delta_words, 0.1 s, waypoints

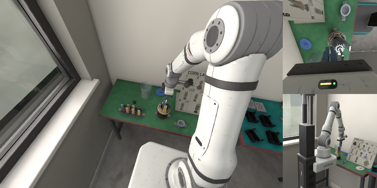R 164 616 443, 1 100 0, -20 0 -98, 4. Base. Camera 1547, 0 80 60, 100 0 0

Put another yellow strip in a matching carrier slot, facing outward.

R down 5 tipaway 0 close 4 B500500500
